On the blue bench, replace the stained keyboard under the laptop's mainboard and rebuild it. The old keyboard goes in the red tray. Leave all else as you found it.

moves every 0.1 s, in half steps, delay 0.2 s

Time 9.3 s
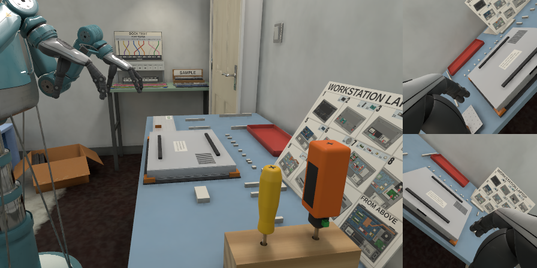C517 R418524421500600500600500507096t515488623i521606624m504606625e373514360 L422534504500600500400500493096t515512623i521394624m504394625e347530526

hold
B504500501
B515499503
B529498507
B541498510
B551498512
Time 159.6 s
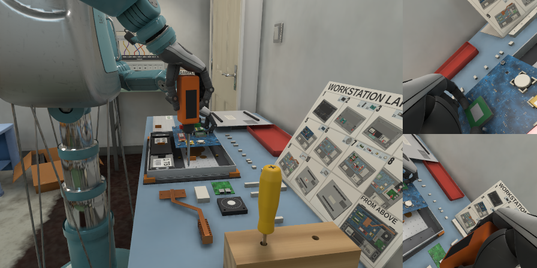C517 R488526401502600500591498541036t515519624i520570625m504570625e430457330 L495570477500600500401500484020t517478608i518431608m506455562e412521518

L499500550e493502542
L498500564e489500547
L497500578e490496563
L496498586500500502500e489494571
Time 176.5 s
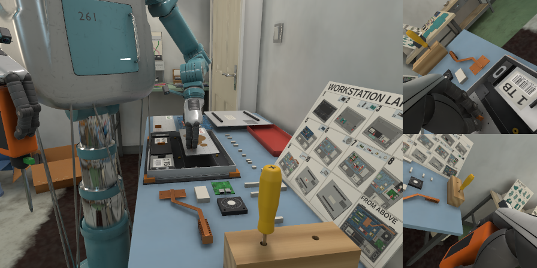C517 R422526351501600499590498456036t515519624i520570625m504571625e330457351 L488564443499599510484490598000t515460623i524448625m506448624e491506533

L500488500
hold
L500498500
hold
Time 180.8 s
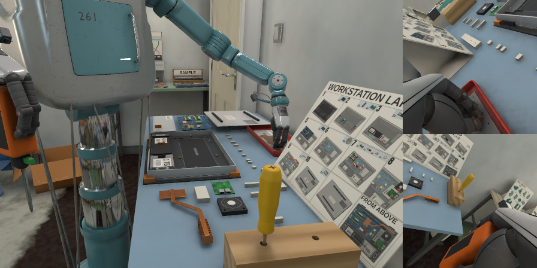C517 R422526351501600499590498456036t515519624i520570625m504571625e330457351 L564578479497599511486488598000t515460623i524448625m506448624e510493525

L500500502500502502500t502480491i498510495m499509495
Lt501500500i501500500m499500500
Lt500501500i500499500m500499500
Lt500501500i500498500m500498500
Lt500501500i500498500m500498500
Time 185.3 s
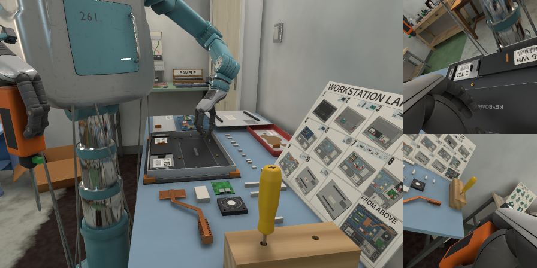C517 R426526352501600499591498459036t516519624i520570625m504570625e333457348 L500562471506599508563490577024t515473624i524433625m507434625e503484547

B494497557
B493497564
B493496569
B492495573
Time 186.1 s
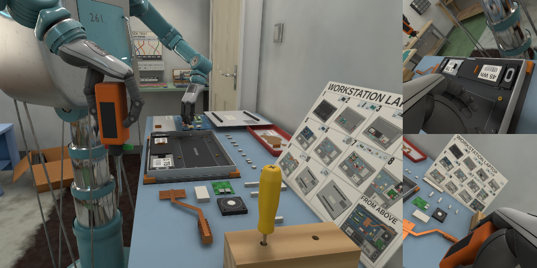C517 R459526367502600500600498497036t516519624i520570625m504570625e373457330 L483562506503599510529490595024t515473624i524433625m507434625e459484576

L500500500 B492496574
B492496570
B493496565
B494496559
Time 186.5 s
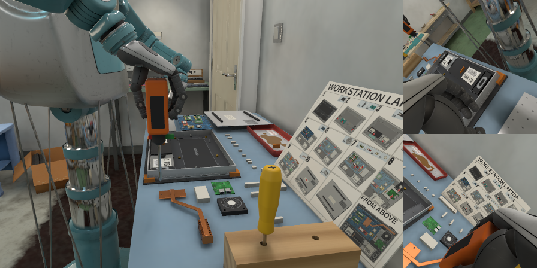C517 R476526383502600500598499520036t516519624i520570625m504570625e401457326 L467562523500599510507490599024t515473624i524433625m507434625e427484585

B494497551
B495498542
B496498533
B498499523
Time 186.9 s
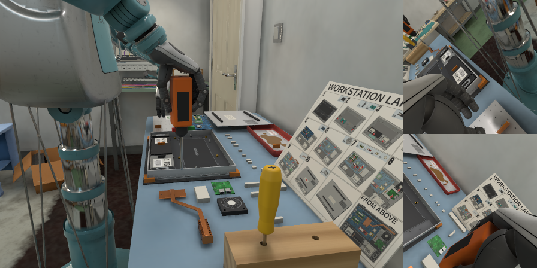C517 R486526396502600500593498537036t516519624i520570625m504570625e422457327 L452562533499599510489490599024t515473624i524433625m507434625e401484587

B499500512
Rt500529492
hold
hold
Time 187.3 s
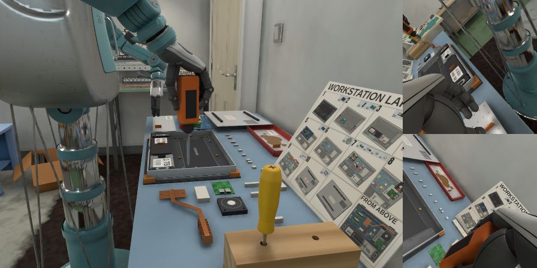C517 R488526401502600500591498542036t516519624i520570625m504570625e431457329 L447562536498599510484490598024t515473624i524433625m507434625e390484587

hold
hold
L502514500
L502530498
L504540498
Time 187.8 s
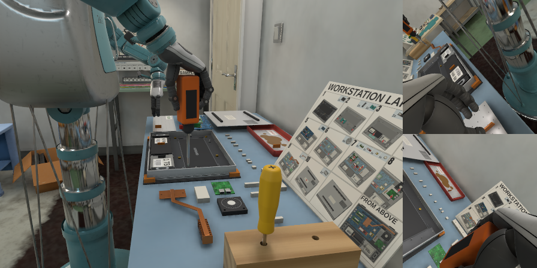C517 R488526401502600500591498542036t514519624i520570625m504571625e431457329 L447562536498599510484490598024t515473624i524433625m507434625e390484587

L504540496
Rt503529492 L504538498
L502536498502502500500
L502530498
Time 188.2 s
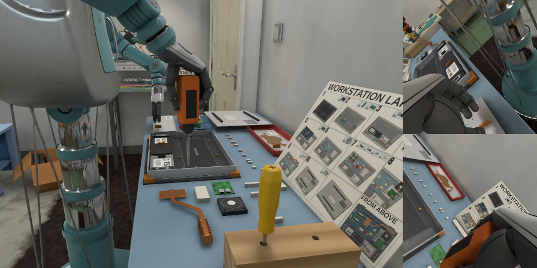C517 R488526401502600500591498542036t514519624i520570625m504571625e431457329 L448570535498599510484490598024t515473624i524433625m507434625e391488584

L502520500
L500510500
hold
Lm500499500
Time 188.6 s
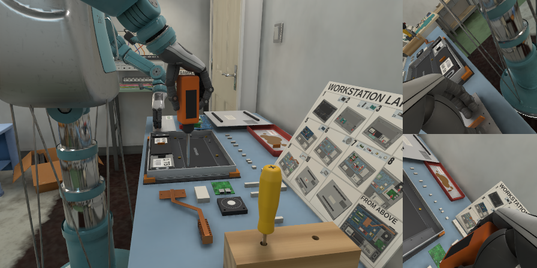C517 R488526401502600500591498542036t515519624i520570625m504570625e431457329 L448576535498599511485489598024t515473624i524433625m507434625e392492582

Lt500499500i500501500m500503500
Lt500496500i500503500m500505500
hold
L500502502t500496500i500504500m500505500
Lt500497500i500504500m500505500
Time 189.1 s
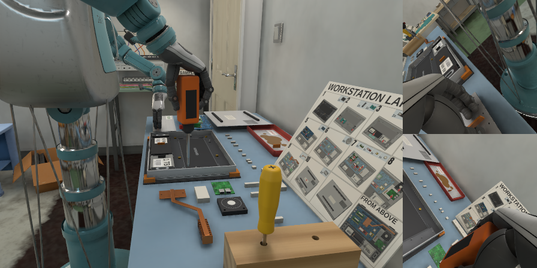C517 R488526401502600500591498542036t515519624i520570625m504570625e431457329 L448576535498599510485489598022t515472624i524434625m507436625e392492582

Lt500497500m500505500
Lt500497500i500504500m500505500
Lt500496500i500504500m500505500
Li500504500m500505500
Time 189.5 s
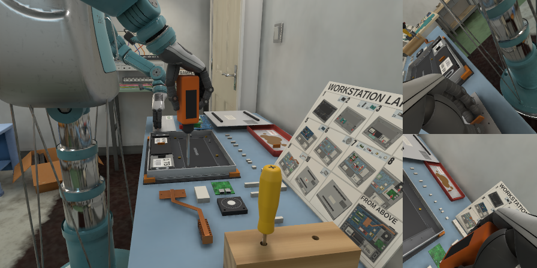C517 R488526401502600500591498542036t515519624i520570625m504570625e431457329 L448576535498599510485489598011t515467624i524439625m507443625e392492581

Lt500496500i500504500
Lt500496500i500504500m500500499
Lt500501500i500504500
Li500504500m500499500
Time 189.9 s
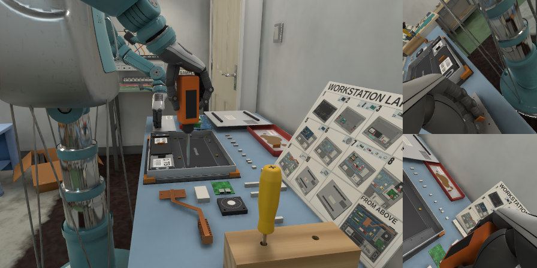C517 R488526401502600500591498542036t515519624i520570625m504570625e431457329 L448576535498599511485489598003t515464624i524444625m507448626e392492581

Lt501492498i499502499m499504499
Lt502475490i497509495m499512494
Lt505462480i496515491m498518489
Lt505461477i496518490m497520487
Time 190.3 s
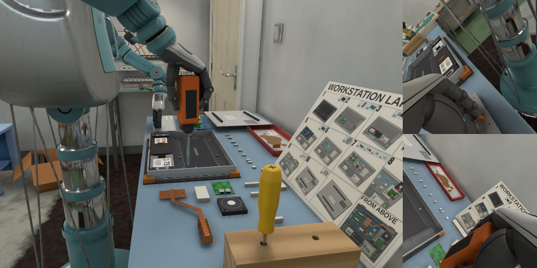C517 R488526401502600500591498542036t515519624i520570625m504570625e431457329 L448576535498599511485489598001t515464624i524448625m507447625e392492581

Lt505462478i495517492
Li494516492
Li496517491
Li497518491
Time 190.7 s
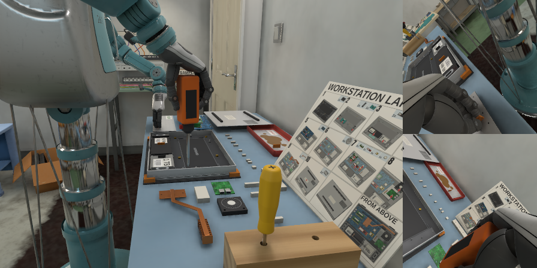C517 R488526401502600500591498542036t515519624i520570625m504570625e431457329 L448576535498599511485489598000t515460623i523448624m507448625e392492581

hold
hold
L500492500
Rt504530492 L500484500
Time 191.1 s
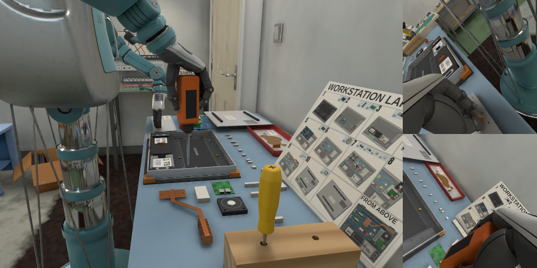C517 R488526401502600500591498542036t515519624i520570625m504570625e431457329 L448576535498599510485489598000t515460624i522448624m507449624e392492581

L500474500
L500466502
L500456500
L500450500
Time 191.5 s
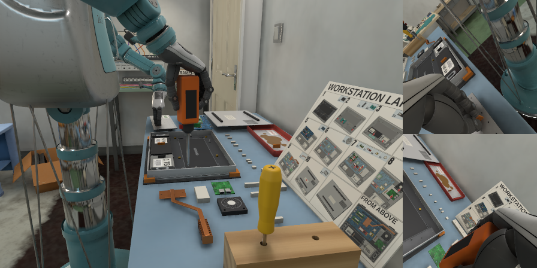C517 R488526401502600500591498542036t516519624i520570625m504570625e431457329 L448573535498599510484489598000t515460624i521448624m507449624e392491583

L500452500
L500460500
L500474500500500500500
L500486500
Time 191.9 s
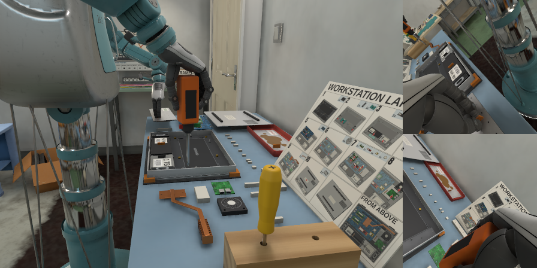C517 R488526401502600500591498542036t516519624i520570625m504570625e431457329 L448564535498599510484489598000t515460624i521448624m507449624e391486586

hold
hold
Rt501529492
hold
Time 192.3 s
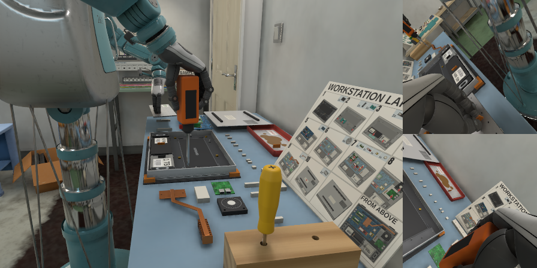C517 R488526401502600500591498542036t516519624i520570625m504570625e431457329 L448560535498599510484490598000t515460624i521448624m507449624e391484587

hold
L505500488
L512500475
L517500459t504462478i498517491
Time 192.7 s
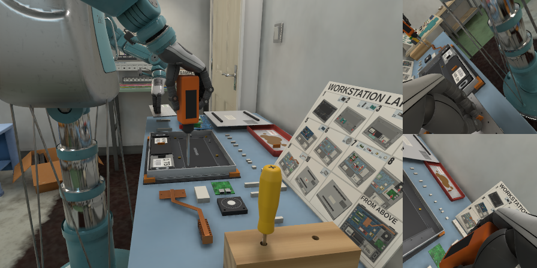C517 R488526401502600500591498542036t515519624i520570625m504570625e431457329 L448560535498599510484490598000t515460624i521448624m507449624e391484587

L522500447502502500500
L528498434
L531498426502502500500
L533500424502502500500i497515493
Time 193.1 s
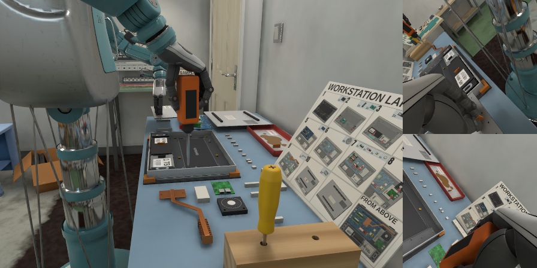C517 R488526401502600500591498542036t515519624i520570625m504570625e431457329 L451561527498599510485489598000t515460624i523448624m507449624e395489583

L533500424502502500500
L533500422
L533500420500502500500i499519491
L533500422500504500500
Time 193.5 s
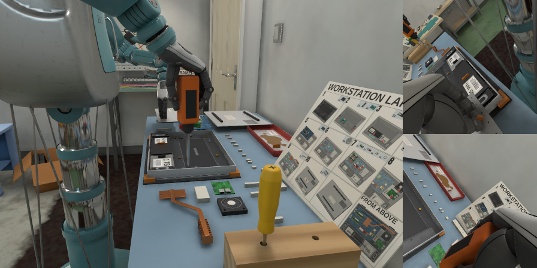C517 R488526401502600500591498542036t515519624i520570625m504570625e431457329 L458561512498599512486488598000t515460624i520448624m507449624e404499574

L533498422
L535498422502502498500t503463478i497516492
L533500422
L533500422502502500500i496513493
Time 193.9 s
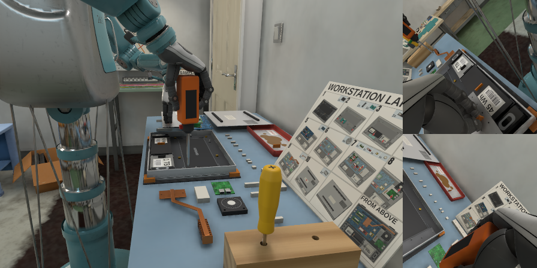C517 R488526401502600500591498542036t515519624i520570625m504570625e431457329 L465561495497599512488488599000t515460624i523449624m507449625e415506562

L533500422t504461477i494506497m497521487
L533498422502502500500
L531500422i495510495
L533498422500502498500t505462478i496514493
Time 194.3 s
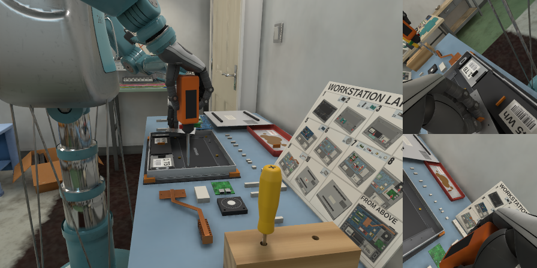C517 R488526401502600500591498542036t515519624i520570625m504570625e431457329 L473561479497599513490487599000t514461624i525450624m507448625e425509548

L533500422500502498500
L533500422
L533500424502502500500i494511495
L531502426502504500500
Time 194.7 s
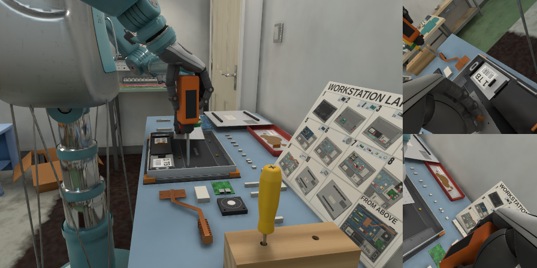C517 R488526401502600500591498542036t515519624i520570625m504570625e431457329 L479561462497599513491487599000t514460624i526449624m506448625e434509533

L529506432e538466434
L521520449i497516492e533468452
L514534469t505463478i497518491m498520487e520476465
L507538486e507488478
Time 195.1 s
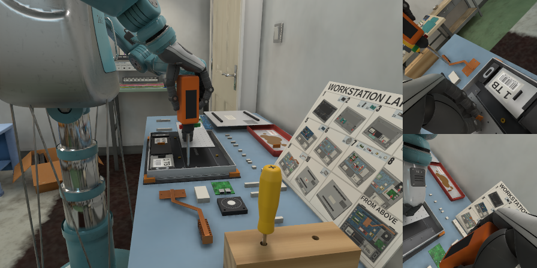C517 R488526401502600500591498542036t515519624i520570625m504570625e431457329 L486562447497599514493486599000t515460623i522447625m506449625e442503517

L502530496e503494488
L500520500i496515493e502496496
L500510500i496512494e504496500
Li496513494
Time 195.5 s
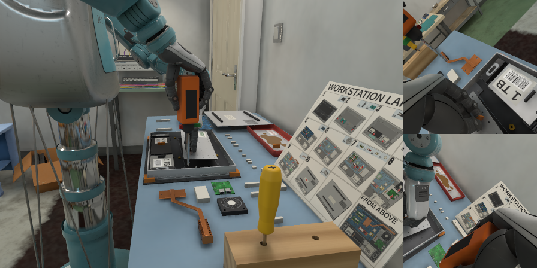C517 R488526401502600500591498542036t515519624i520570625m504570625e431457329 L488569442497599514493486599000t515460624i525449624m506449625e445500511

Li497516492
Li496515493
hold
Lt503462478i498517492
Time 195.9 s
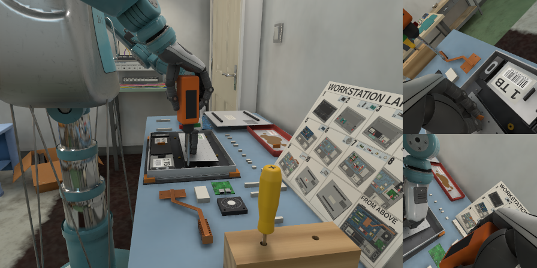C517 R488526401502600500591498542036t515519624i520570625m504570625e431457329 L488571442497599514493486599000t516460624i522448625m506449625e445500511

L500502500500502498500i499519490
L500504498500502496500
L500504498500502494500e504496506
L502504498501502492500i498517492e507494509
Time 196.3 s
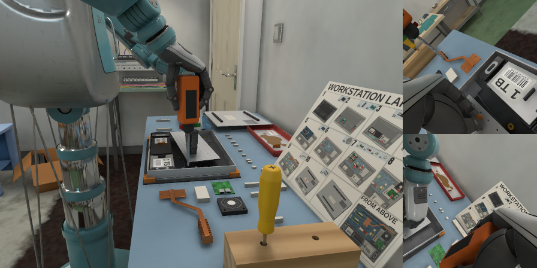C517 R488526401502600500591498542036t515519624i520570625m504570625e431457329 L488570442498599514493486599000t515460623i520447625m506450625e445500511

L502504500501502492500e506494506
L502504498501502492500e504496504
L502504498501502492500t502462478i497514493e504496504
L502506498501502492500e506496504
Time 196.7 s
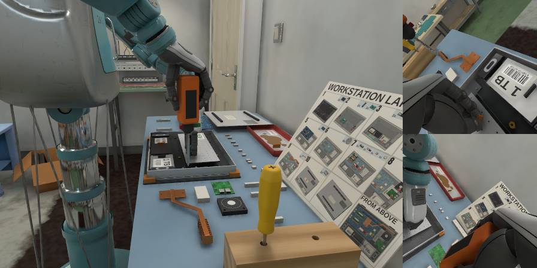C517 R488526401502600500591498542036t515519624i520570625m504570625e431457329 L489572442503599514494486599000t515460624i523448625m506449625e446499512

Li496512494e504496504
Lt503461477i495509496
hold
Li496512495
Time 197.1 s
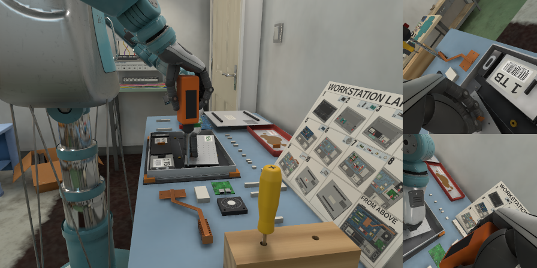C517 R488526401502600500591498542036t515519624i520570625m504570625e431457329 L489573442508599514495487599000t515461624i526450624m506449625e447498513

Lt503462478i496513494
hold
L500500500502496498500
L500500500502494498500
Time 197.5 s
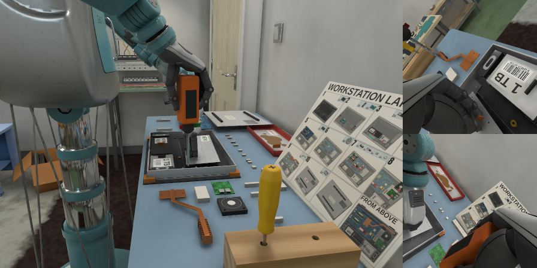C517 R488526401502600500591498542036t515519624i520570625m504570625e431457329 L489573442508599514495487599000t515460624i524448625m506449625e447498513

L498500500500494500500
L500500500500494500500
hold
hold
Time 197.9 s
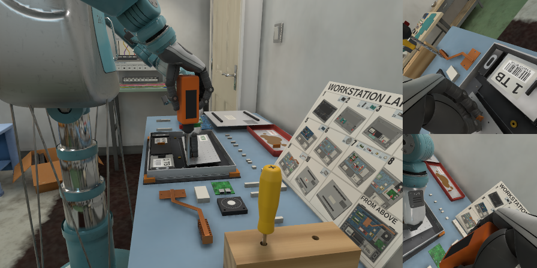C517 R488526401502600500591498542036t515519624i520570625m504570625e431457329 L489573442508599514491487599000t515460624i524448625m506449625e446499514

hold
L498500502500498500500
L496502504
L496504506500496500500
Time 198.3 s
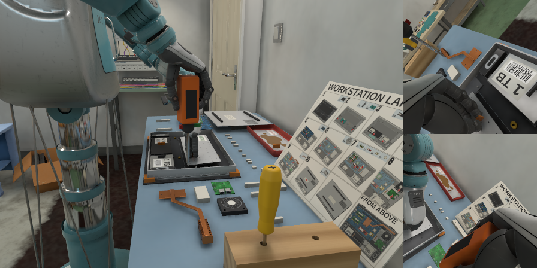C517 R488526401502600500591498542036t515519624i520570625m504570625e431457329 L489573442508599514489487599000t515460624i524448625m506449625e446499514

L498506506500496500500
L498504506500496500500
L496504504
L496504502
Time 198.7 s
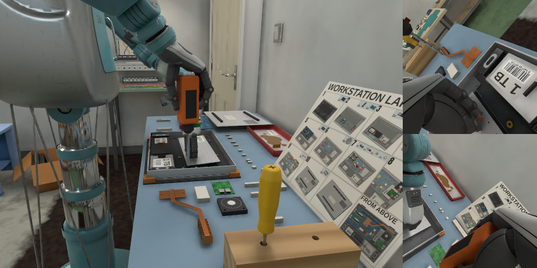C517 R488526401502600500591498542036t515519624i520570625m504570625e431457329 L489574443508599514487487598000t515460624i524448625m506449625e446500515

L496504502504500500500
L496504500504502500500i496514493
L496506500504502500500
L496504500
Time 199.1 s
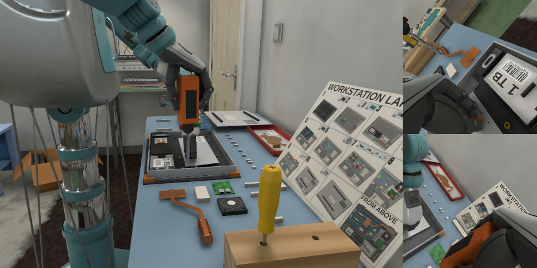C517 R488526401502600500591498542036t515519624i520570625m504570625e431457329 L488575443508599515487486598000t515460624i524448625m506449625e445500515

L496502500502502500500t504462478i498515493
L498502500502502504500
L500504500499500508500
L500504502499500508500t503461477i494510495
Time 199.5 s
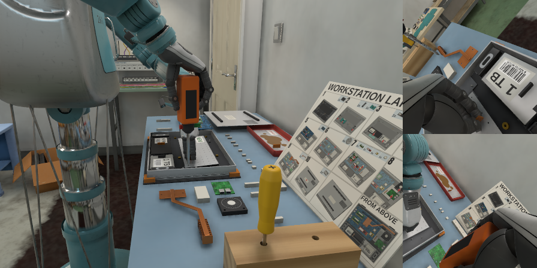C517 R488526401502600500591498542036t515519624i520570625m504570625e431457329 L487575442508598516488485598000t514460624i523448624m506449625e445500514

L498504502499502508500
hold
L498502500502500502500i496513494
hold
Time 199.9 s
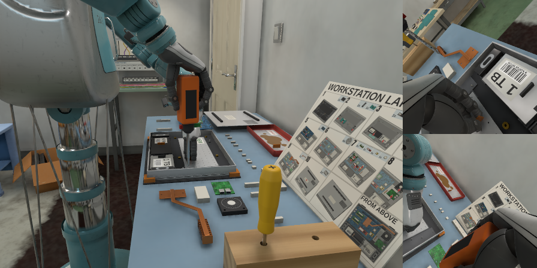C517 R488526401502600500591498542036t515519624i520570625m504570625e431457329 L488576442502599515489486598000t514460624i524448624m506449625e446499512

hold
L498502500500500500500t503470485i496510496m499515491
Lt500489496i498503499m500505497
Lt500501500i500499500m500499500
Lt500501500i501499500m500499500
Lt500501500i501498500m500498500
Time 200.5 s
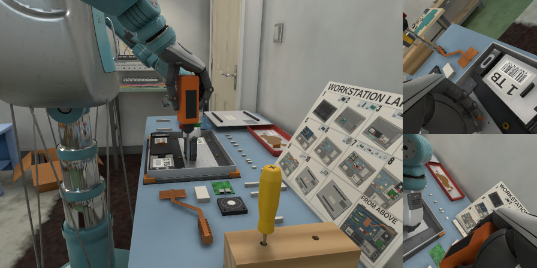C517 R488526401502600500591498542036t515519624i520570625m504570625e431457329 L488576442502599515489485598000t514462624i524448625m506449625e446499511

Lt500501499i500497500m500498500
Lt500504499i501493500m500492500
Lt500510500i501486501m500488500
Lt501508500i501484501
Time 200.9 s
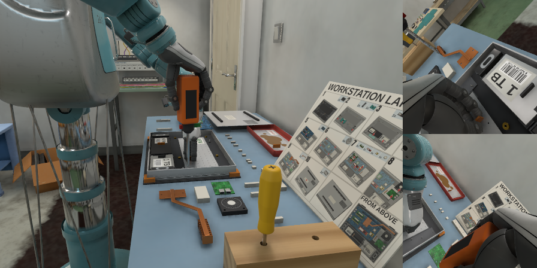C517 R488526401502600500591498542036t515519624i520570625m504570625e431457329 L488576442502599515489485598002t514464624i525447624m506446625e446499511

Lt501504501i500484502m500492501
L500500500i499486502m500494501
L502488500i498489502
L502474500i498491502m501497501
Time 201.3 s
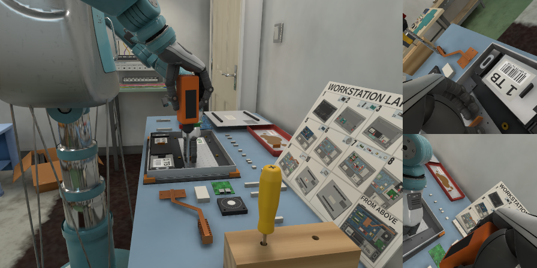C517 R488526401502600500591498542036t515519624i520570625m504570625e431457329 L487576442502599515489485598021t515472624i525436623m506436625e446499512

L502460500i499500501m501501500
L500454500i501507500m500502500
L500456500i501508500e521478521
L500466500i501506500e523472518
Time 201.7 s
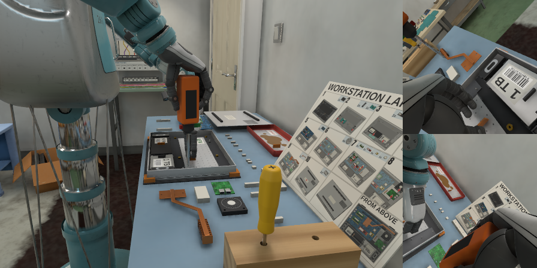C517 R488526401502600500591498542036t515519624i520570625m504570625e431457329 L488570442502599515489485598027t515472625i523427626m507433626e447498514

L500478500i500503500m500501500e515480511
L500488500
hold
hold
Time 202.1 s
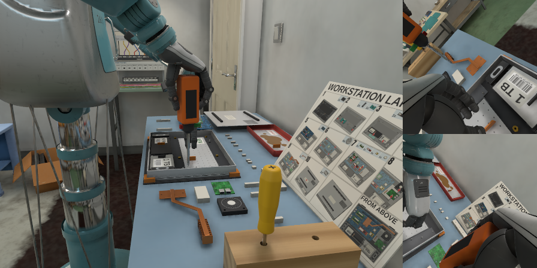C517 R488526401502600500591498542036t515519624i520570625m504570625e431457329 L487564443502599515489485598022t515472625i524434626m506434625e450494518

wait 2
Lt500504501i500494501m500504498
Lt499517502i498481502m499515486
Lt500530501i496469501m499523466
Lt500534498i496468498m500518460
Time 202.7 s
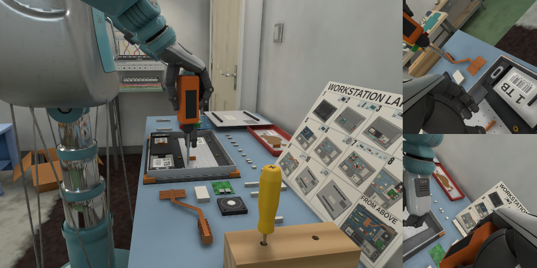C517 R488526401502600500591498542036t515519624i520570625m504570625e431457329 L488563442502599515489485598023t515472625i524433626m506435625e451494518

Lt501526496i494479495m501507468
Li495490497
Lm500500494
Lm500499496
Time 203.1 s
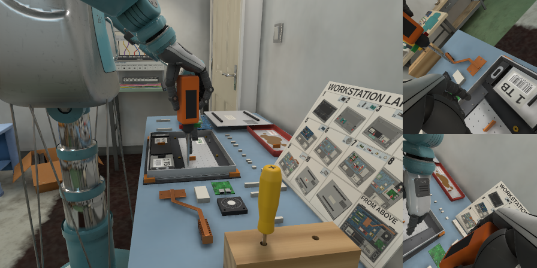C517 R488526401502600500591498542036t515519624i520570625m504570625e431457329 L488563442502599515489485598059t515503625i520401626m506458587e451494518

Lm500499496
hold
hold
hold
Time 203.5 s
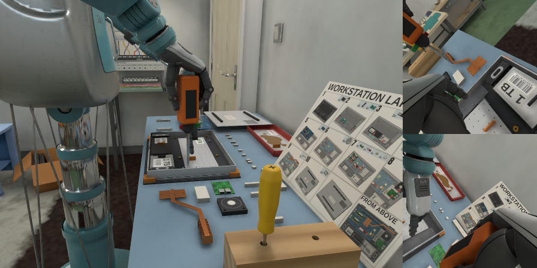C517 R488526401502600500591498542036t515519624i520570625m504570625e431457329 L488563442502599515489485598071t515512623i516395624m506457576e451494518

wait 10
L499500516500494500500t500493502i500507502
L500502536498486500500t500487502i500513502
L502504564498476498500t500485500i500516498
L504506584498468498500t499488497i499512495
